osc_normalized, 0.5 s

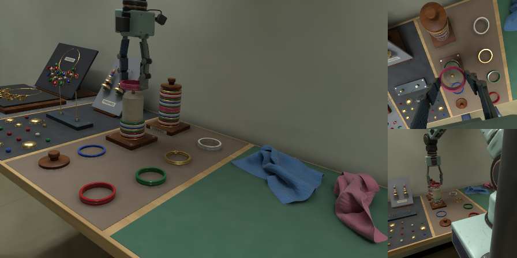R 601 97 186, 0 -1 -100, -3 -100 1, 71. Base. Camera 14 -524 355, 78 53 -34, 59 -80 9

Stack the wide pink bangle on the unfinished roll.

[0.006, 0.006, -0.136, 0.000, 0.000, 0.000, 0.05, 0.000, 0.000, 0.000]
